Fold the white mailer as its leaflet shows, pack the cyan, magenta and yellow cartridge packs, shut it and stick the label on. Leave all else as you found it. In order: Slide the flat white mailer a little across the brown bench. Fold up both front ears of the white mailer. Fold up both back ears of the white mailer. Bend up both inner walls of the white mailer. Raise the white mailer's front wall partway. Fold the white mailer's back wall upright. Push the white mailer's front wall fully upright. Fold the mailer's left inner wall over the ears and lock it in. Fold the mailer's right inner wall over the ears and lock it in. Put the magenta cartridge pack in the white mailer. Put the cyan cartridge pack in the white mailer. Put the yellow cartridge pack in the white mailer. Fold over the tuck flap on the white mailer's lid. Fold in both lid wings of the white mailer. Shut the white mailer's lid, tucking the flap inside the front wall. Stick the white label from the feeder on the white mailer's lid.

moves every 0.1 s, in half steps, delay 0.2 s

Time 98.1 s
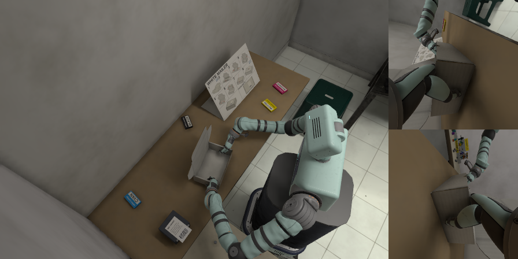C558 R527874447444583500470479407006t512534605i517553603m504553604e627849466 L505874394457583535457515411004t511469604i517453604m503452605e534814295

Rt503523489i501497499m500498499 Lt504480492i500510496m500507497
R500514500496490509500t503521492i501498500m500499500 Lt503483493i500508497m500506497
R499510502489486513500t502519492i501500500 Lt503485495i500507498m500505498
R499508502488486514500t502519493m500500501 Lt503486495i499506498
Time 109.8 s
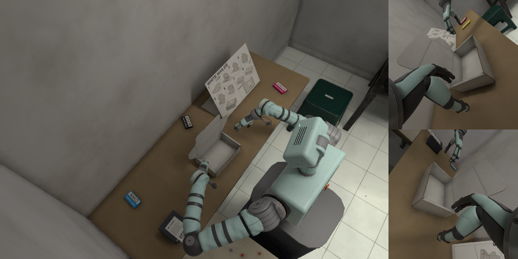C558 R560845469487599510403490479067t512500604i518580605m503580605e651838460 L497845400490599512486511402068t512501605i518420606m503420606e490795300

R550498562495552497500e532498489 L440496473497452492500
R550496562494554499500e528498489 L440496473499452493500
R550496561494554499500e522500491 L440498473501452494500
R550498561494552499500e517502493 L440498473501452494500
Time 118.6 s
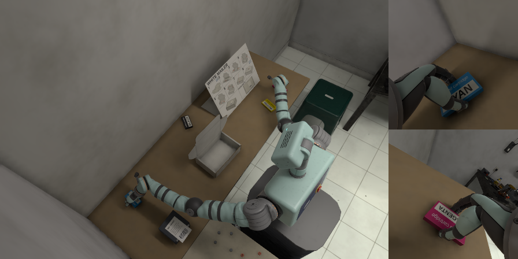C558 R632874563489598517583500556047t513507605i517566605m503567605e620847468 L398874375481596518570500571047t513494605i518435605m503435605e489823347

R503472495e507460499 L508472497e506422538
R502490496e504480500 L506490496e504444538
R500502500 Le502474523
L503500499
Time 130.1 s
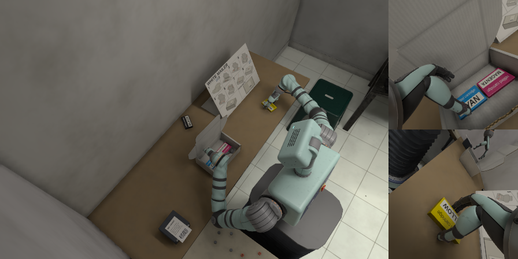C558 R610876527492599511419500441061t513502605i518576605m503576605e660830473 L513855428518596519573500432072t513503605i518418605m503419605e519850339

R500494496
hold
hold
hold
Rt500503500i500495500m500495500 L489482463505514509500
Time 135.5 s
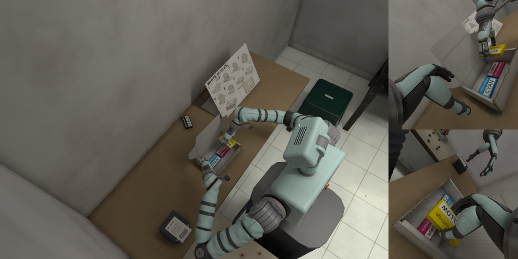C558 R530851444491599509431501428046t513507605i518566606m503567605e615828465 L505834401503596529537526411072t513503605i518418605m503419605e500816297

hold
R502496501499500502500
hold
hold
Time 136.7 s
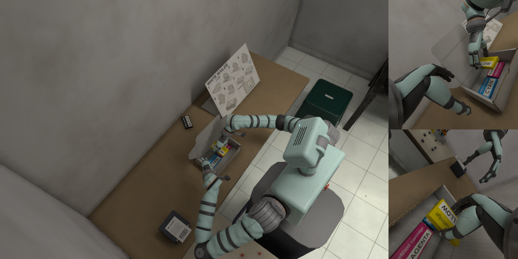C558 R523851437490599509433500426046t513507605i518566606m503567605e610828462 L505834402503596529537526411072t513503605i518418605m503419605e500816297

R490546511
R489570513
R496578507t499514499
R501568503
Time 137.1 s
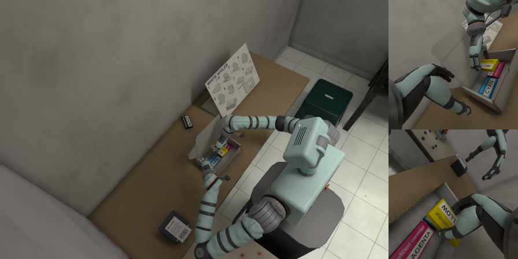C558 R521858438490599509433500426046t514507605i517566606m504566605e610831459 L505834402503596529537526411072t513503605i518418605m503419605e500816297

R503544499
R503520499
R503506499
hold
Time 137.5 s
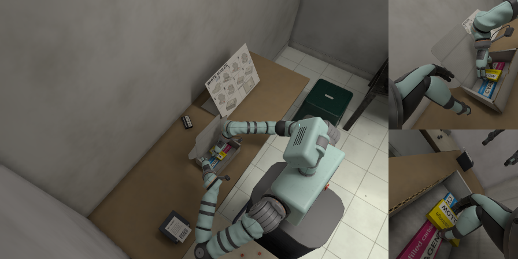C558 R521871439490599509433500426046t513507605i517566606m504566606e611834456 L505834402503596529537526411072t513503605i518418605m503419605e500816297

R503496499
hold
hold
Rt500512499i500493499m500496499 L515466523512496488500t500499500i500503500m500502500
R503494499t500504500i500497500m500498500 L529434545525490477500t500493500i500509500m500508500
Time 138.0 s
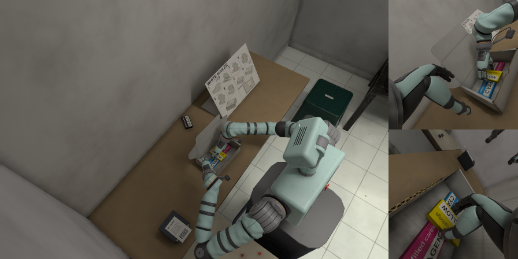C558 R521872439490599509433500426046t513507605i517566606m504566606e611835456 L505834402503596529537526411072t513503605i518418605m503419605e500816297

R502492501t500499500i500501500m500501500 L531424555527486473500t500489500i500513500m500512500
R502490501t500499500 L527424558524484474500t500489500i500513500m500512500
R503480499t500499500i500502500m500502500 L512426562518480478500t500490500i500513500m500512500
R505468498502500501500t500498500i500502500m500503500e500498504 L498428568514478480500t500490500i500505500m500505500
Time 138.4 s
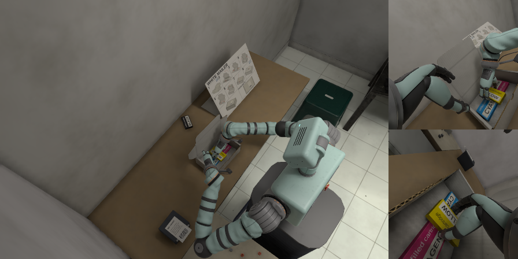C558 R521871439490599509433500426049t513505605i518567606m504567606e611834456 L510821412515588545549533419055t513495605i518429605m503428605e498820309

R517470493507500508500t500495500i500506500m500506500e518508500 L491432569511476483500t500491500i500505500m500505500
R530476484515502514500t500490500i500513500m500512500 L488438565508478484500t500500499i500502500m500501500
R539482479516500517500t500490500i500514500m500513500 L477462556504486491500t500495499i500507499m500505499
R543490476513500515500t500494499 L464490545t500498500i500501500m500503500
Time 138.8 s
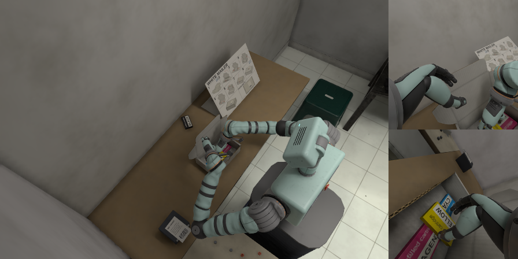C558 R523866438486598513432500426057t513502605i518572606m504572606e615836457 L509806427519580556567531432035t513485605i518437605m503436605e495818330

R538498477507500508500t500499499 L456502541t500494500i500502500m500502500
R534502477 L455504538502500501500t500499500i500498500
R527502482t499500500 L471504523i500499500
R519502485 L491500509
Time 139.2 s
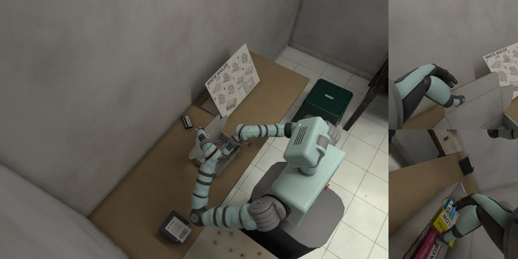C558 R531864433477595521432500426076t513495604i518584606m503583606e625840455 L501804438520579558570530435029t513481604i518441605m503439605e495816336

L500498500
R504498496
hold
hold
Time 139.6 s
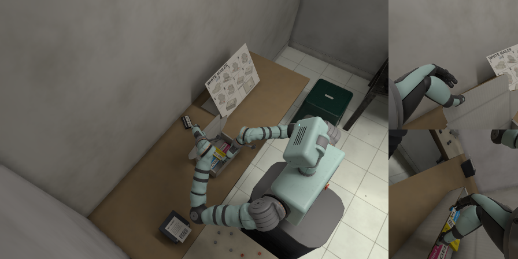C558 R534865431477595521432500426076t513494604i517584606m503583606e627841455 L498805440519579558570530435030t513482604i518440605m503439605e495816337

Ri501499499
hold
L503504499t500496500i500504500m500505500
L503518499
Ri500501500 L504526497t500496500m500505500
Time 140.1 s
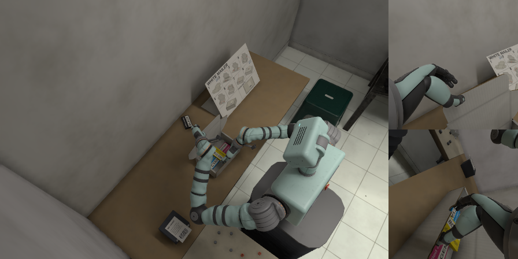C558 R534865431477595521432500426076t512495604i518582605m503583606e627841455 L498805440519579558570530436030t513482604i518440605m503440605e495817337

Ri500501500 L502528496t500496500i500504500m500505500
Ri500501500 L502526496i500504500m500505500
L501520498t500496500m500505500
L503510499i500504500m500505500
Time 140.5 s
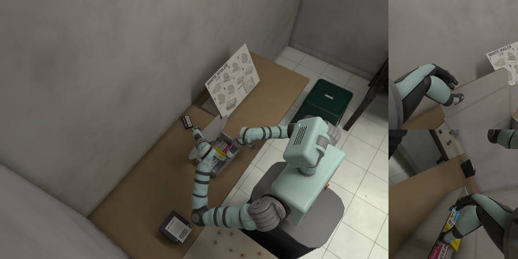C558 R534865431477595521432500426076t512495604i518583605m503583606e627841455 L498811440519579558570530436019t513477604i518445605m503446605e497820334

Lt500496500i500504500m500505500
Lt500496500i500504500m500505500
Lt500496500i500504500m500505500
Ri500501501 L504498496503500504500t500496500i500504500m500505500
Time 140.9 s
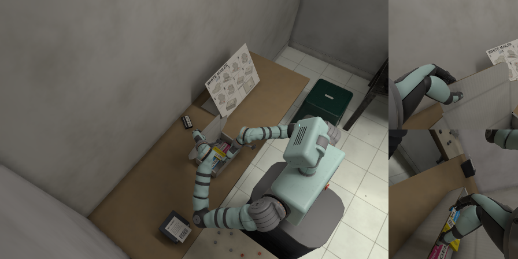C558 R534865431477595521432500426076t512495604i518584605m503583606e627841455 L498814440519579558570530436010t513473604i518449605m503452605e498821334

L512500490509500509500t500496500i500504500
L520502483514500516500t500496500i500504500
Ri500498500 L527502477522500524500i500505500
L528506476525500526500t500497499i500502499m500502499
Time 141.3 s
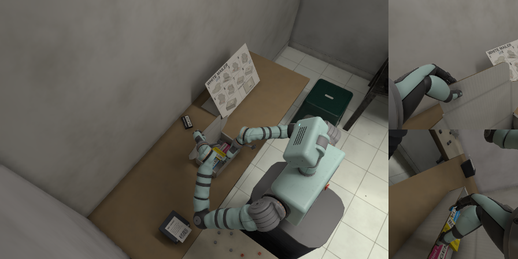C558 R534865431477595521432500426077t512495604i518585605m503583606e627841455 L499814439515577562569537437001t513469604i518453605m503457606e500825331

L525510477527500527500t500491497i499506497m501505498
L522514482526500528500t501485494i499510495m501506497
L519518485526500528500t501484493i499512494m501507496
L515520487526500528500t500486494i499512495
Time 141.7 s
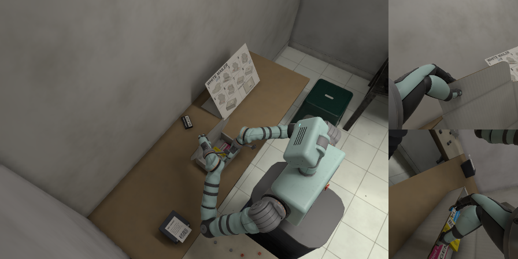C558 R534865431477595521432500426076t512494604i518583606m503583606e627841455 L504815434501566575559561446000t514467604i518454605m503457606e510835322

L511524492526500528500t499488495
L506526496526500528500
L504530497526498528500t497491496m500508496
L502532501526498528500
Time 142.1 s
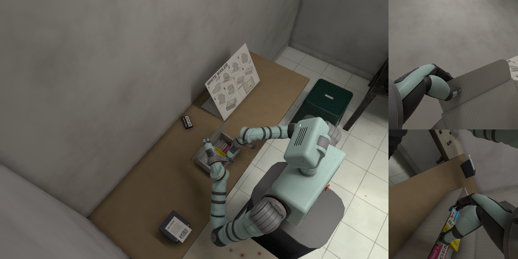C558 R534865431477595521432500426076t512494604i517583605m503583606e627841455 L507818432488549587543581460000t516463603i517453605m504457606e523845316

L498532504526500528500
L498534504524500528500t495492497m501510495
Ri501501499 L498538504523498527500t495493498i499515494m501511494
L498532504517498520500e584510550
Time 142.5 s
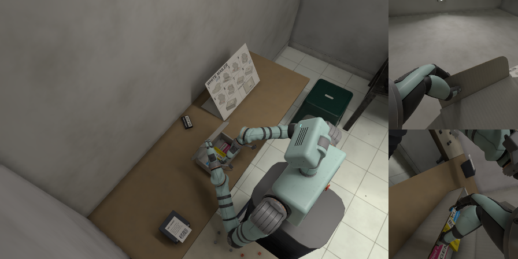C558 R534865431477595521432500426076t512494604i517583605m503583606e627841455 L507822431480527594524595478000t516462602i517452606m503455607e546853320

hold
R500498500i501501500 L496512503502500501500
Li502516493m503513493
L494510504t498494497
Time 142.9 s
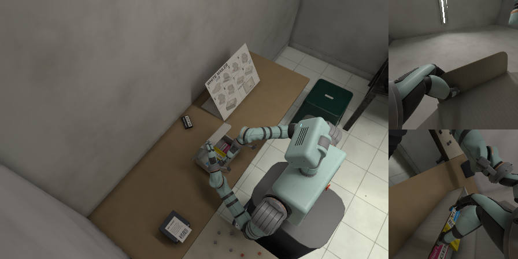C558 R535865431477595521432500426076t512494604i518584605m503583606e627840455 L508825432477514596512599488000t513462603i515452606m501454607e556854326

Li500515494
Lt498492496i495512495
L497506505
L490502511t499491497i496514494
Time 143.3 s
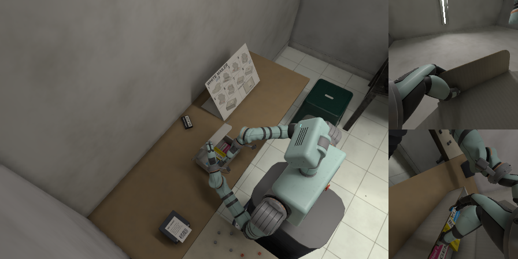C558 R534865431477595521432500426076t512494604i518584605m503583606e627840455 L507826431477513596512599489000t513464603i522453606m505455606e557855327

Ri501500500 L484498514
Ri501499501 L482498518
R500496500 L482498518
R500492500 L483498516
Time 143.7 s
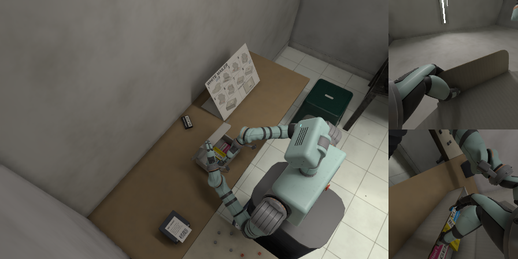C558 R534865431477595521432500426076t512494604i518584605m503583606e627840455 L505825433478514596512599488000t513465603i518453605m505456606e554854329

R501484503 L486498515
R500466504 L491500509t501490496
R503448508i499500499e488486519
R513432520496500500500e496476531
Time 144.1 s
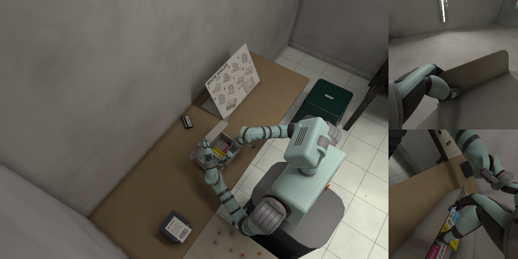C558 R534863431477595521432500426076t512494604i519583606m503583606e626839456 L502824436478514596512599488000t513465604i517454605m505457606e551854331

R523420531493498501500e505464545
R530412539491496500500i500501500e512456553
R534408544489498499500e517450555
R536406545489498499500e520444554
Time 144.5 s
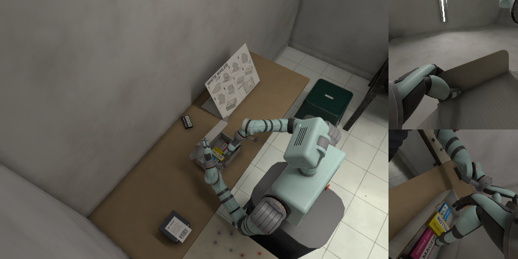C558 R537847436477596518433497426076t512494604i518583605m503583606e626832465 L502824436477514596512599488000t513465604i517454605m505457606e551854331

R530408544487498498500e515440550
R508410546477502493500e496436545
R485414548469504487500e474434539
R471426550469506487500
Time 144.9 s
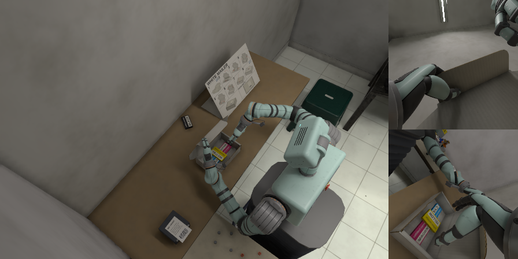C558 R544827446478597508434491426076t512494604i518584605m504583606e628819477 L502824436477515596512599488000t513466604i517454605m505457606e551854331

R464442551472506489500
R454474553485502495500
R448502550
R468508529
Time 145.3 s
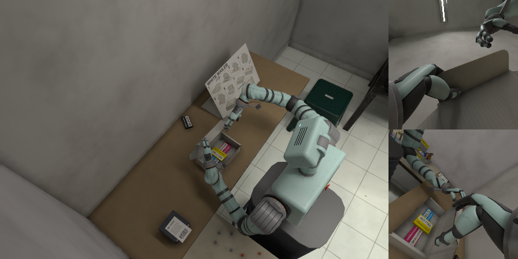C558 R537813457487598487430481431076t512494604i518584605m503583606e620808481 L502824436477515596512599488000t513465604i517454605m505457606e551854331

R489504508502502501500
hold
hold
R501498498
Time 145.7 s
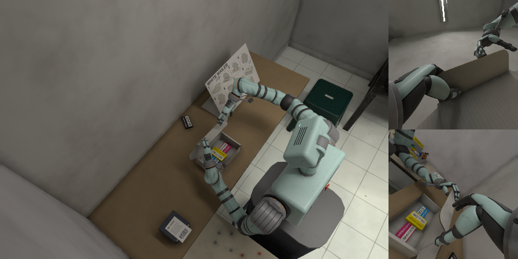C558 R531814462487598486430481431076t512494604i518584605m503583606e616807480 L502824436477514596512599488000t513465604i517454605m505457606e551854331

hold
hold
R499498497
hold
hold
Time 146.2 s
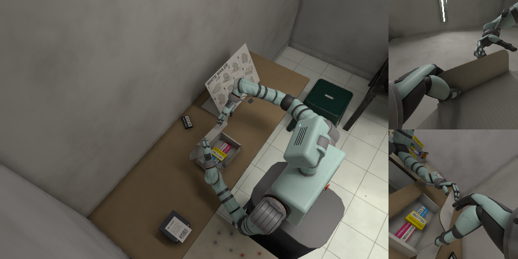C558 R531814462487598486430481432076t512494604i518584605m503583606e616807480 L502824436477514596512599488000t513465604i517454605m505457606e551854331

R501500498 Lt502490496m500511493
R506512496
R511522492 L499502502
R512526490 Lm503508496
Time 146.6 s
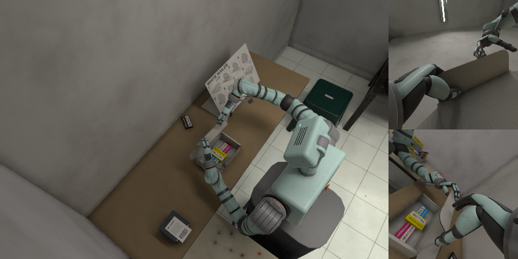C558 R531816462487598487430481432076t512494604i518584605m503583606e617808480 L502824437477514596512599488000t513466603i517454605m501458605e551854331

R511524492 L500504500
R508520493 L500506500
R505518494 L499506502t501490496m501510494
R504520496e503520490 L498506504
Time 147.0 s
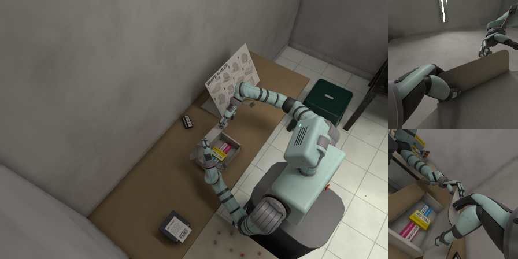C558 R534821460486598486430481432077t512494604i518585605m504583606e620812479 L502825436477514596512599488000t514466603i517455605m503457606e551854331

R502520496
R501520498i501498500 L496506504i500509496m503509495
R499520497501500498500 L494506504
R499514497i500499500m501499500 Lt503487495i499507497
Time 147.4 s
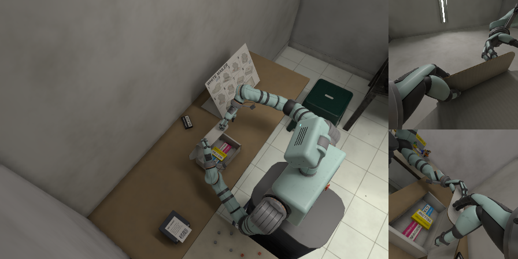C558 R534825459486598486430480432077t512494604i518584605m503584605e621815477 L502825437477514596512599488000t512468604i517457604m501457605e551854332

Ri500501500
Li499506497m502511494
hold
Rm502498501 L500504500t502490497i500505498m502508496
R499508497 L505508494493502501500t500497499i499502499m500503499
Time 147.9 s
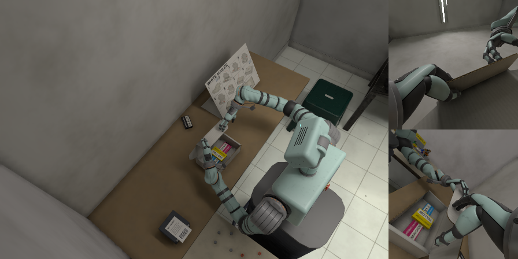C558 R534826459485598486429480432077t512494604i518584605m502585604e621816477 L502826437477514596512599489000t512468604i518457604m503456605e551854332

R498512499 L513512487488504505500t500501500i499500500m499500500
R496514498 L518516482486506506500t500502500i499500499m499500499
R496514500 L518516482484508505500t500503500i500500499m500502498
R496512500m499499501 L511514483481508506500t500503500i500500499m501503497
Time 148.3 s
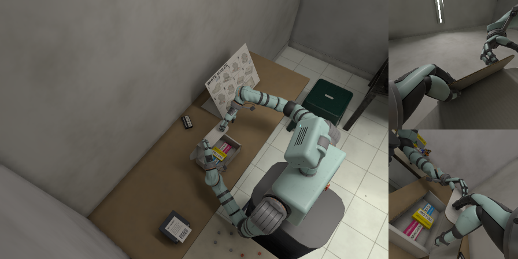C558 R534827459486598486430480432076t512494604i518584605m506583605e621817476 L505828434479519596507598482006t512469604i517453605m501449608e549854326

R497510501 L505512485478510509500t500505500i500497499m501500497
R498508499 L501508489472512511500t501511500i500489500m501492498
R496506498m498499501 L497504492468514511500t501518500i501481500m501488497
Rm497499501 L495502493465514512500t501523499i501479500m501485496
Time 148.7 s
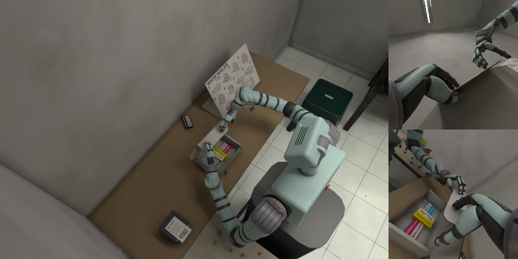C558 R534829460486598486430480432076t512494604i518584605m506584605e621818476 L507831431484533593499594466018t512477604i517449604m502443607e533849314

Rm497500501 L496502494464516514500t500519500i501481501m502484499
R501502498 L496496494463518517500t500516500i500484500m501484500
Rm498501501 L495492493459518520500t500514499i500484500m501484501
L493490492455520520500t500511499i500488499m500486501
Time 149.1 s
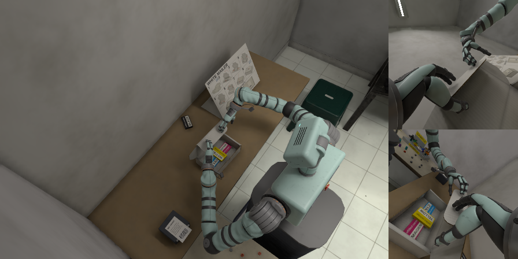C558 R533829459486598486430480432076t512494604i518584605m503583605e621818476 L506832430489556582484581443063t513500604i518424606m503424605e501824308

L491488491454520522500i500492499
L490488493455520523500m500496500
Rm500501500 L493486496455522523500
L493484496457522524500
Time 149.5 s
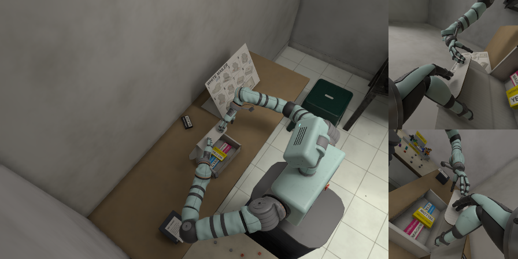C558 R533829460486598486430480432076t512494604i518584605m502583606e621818476 L504831428489578561463554424081t513511603i518412605m503411606e484784317

L492484498458522526500
L494484499460524527500
L493482501463524526500
Rm501500500 L493484501467526522500
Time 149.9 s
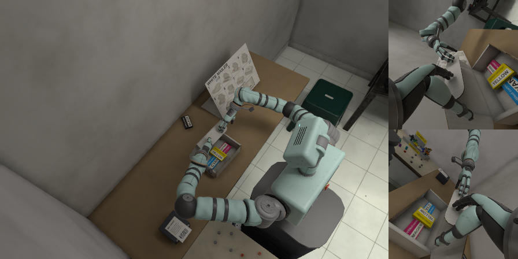C558 R533829460486598486430480432077t512494604i518584605m503584605e621818476 L502829427481591538443521421081t513511603i518412605m503411605e487751334

R501498498 L492488503473528518500
R497486501 L491490505480532513500
R493470505 L489492504485534508500
R489454508 L489496504488534507500e501512525
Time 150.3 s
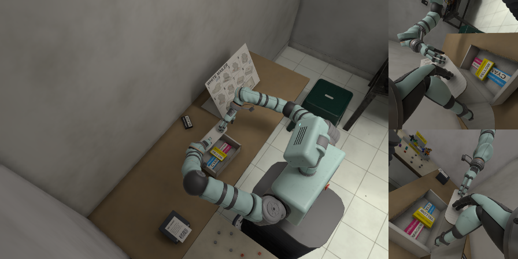C558 R533828460486598486430481432077t512494604i518584605m504584605e620817476 L499826427475594524426498433081t513511603i518412605m503410605e495737346

R485446513 L489498504490536506500e497520523
R470462525 L487502505497538505500
R456482541 L486504506505540503500m501503501
R448500546 L485504508511540501500m501504501
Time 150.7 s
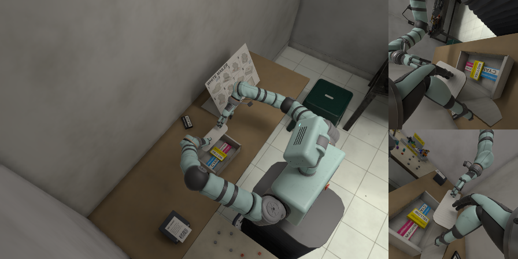C558 R529819464487598486429481432077t512494604i518584605m504584605e615810478 L497825428478594526411491456081t513511603i518412605m503408604e495740350

R454516540 L486506506512538499500m501505501
R473532523 L490512502510524485500
R492544507 L496518500507510468500
R501548498 L497520501506504461500m501504501
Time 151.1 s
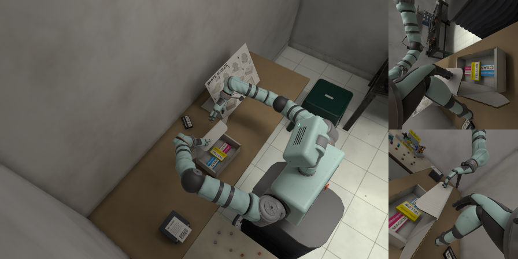C558 R520823472487598486430481432077t512494604i518584605m504584605e606806476 L494826430491592537402499479081t513511603i517411604m503409605e491750350

R504540497 L497520501505502462500
R504524497 L498514499503502477500
L501508498502500492500i501499499
hold
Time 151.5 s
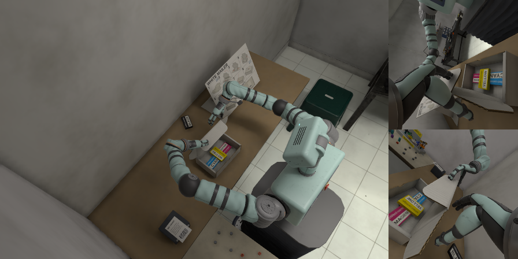C558 R520832472487598486429481432077t512494604i518584605m504584605e607811474 L493829430516590540405524482081t513511603i517411604m504411605e488762351

hold
hold
Lm500502501
hold
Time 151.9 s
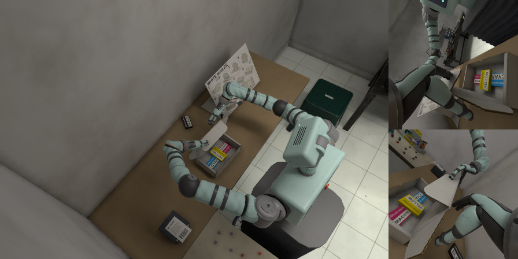C558 R520832472487598487429481432077t512494604i518584605m504584605e607811474 L494829430516590541405525482081t513511603i518412604m504411605e488763351

Li501498499
hold
R506496496500504500500 L506502496504492502500t500490502i500505501m500505500
R514496489496514500500 L510500489512476499500t500485502i500511501m500510500
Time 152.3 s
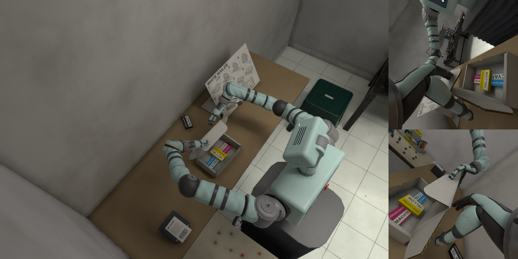C558 R520832472487598486429481432077t512494604i518584605m504584605e607811474 L493829430516590541405525482081t513511603i518412604m504411606e488763351

R519496485494522499500 L512500484515466496500t500492501i500511501m499511500
R519496485494526499500 L515500483514464494500t500496500m499511500
R514498485492526498500 L515502487511466492500i500498500m500499499
R510500485489526499500e522524491 L515502492506468492500t502488501i499503501m500502500
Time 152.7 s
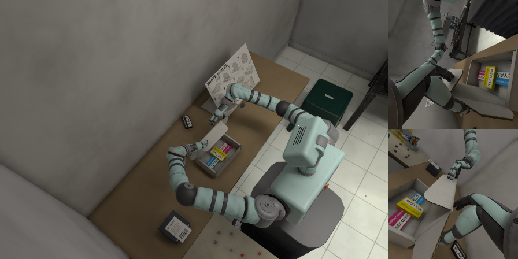C558 R523832469485598485420479444077t512495604i518584605m504584605e614815475 L496829428509585551411530465068t511501605i518421606m503420606e485762338

R505500485491522500500t502501500 L516504495504472491500t503481500i499510501m500505500
R503500484493516501500 L516504499506478492500t503481500i499513501m500508500
R502500483495512502500t504501501 L515506501508482493500t503485499i499512500
R499500484496508503500 L514508503509484495500t504486499i499513500m499509500
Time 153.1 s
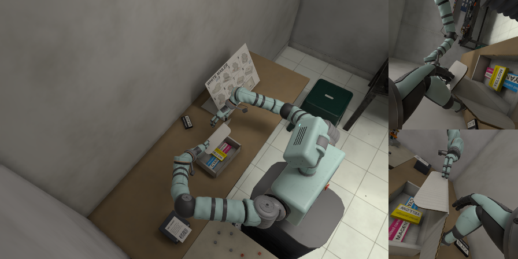C558 R524832466483597482412477459076t510495604i518584605m504584605e618819474 L498829427504582557422538450056t509490605i518422606m504420605e484764330

R499500484498506504500t506501501 L515510505509488495500t505493499i499511499m499508500
R496500485498506504500t507501501 L514510507508490497500t505499500i499508499m500504500
R495500487498502504500t508502501 L513510509508490502500t505504500i499505499
R497500487498500504500 L513510509507492504500t505505501i499503500m500499500
